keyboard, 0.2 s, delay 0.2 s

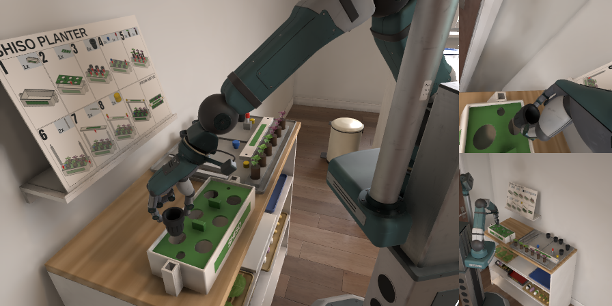R -136 430 488, -2 100 7, -95 0 -31, 26, tips 16 19 125, 15 75 126, 6 45 62. Base. Camera 1438, -2 51 86, 100 4 0

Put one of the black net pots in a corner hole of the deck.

> w1 x15 B 20 0 1.8
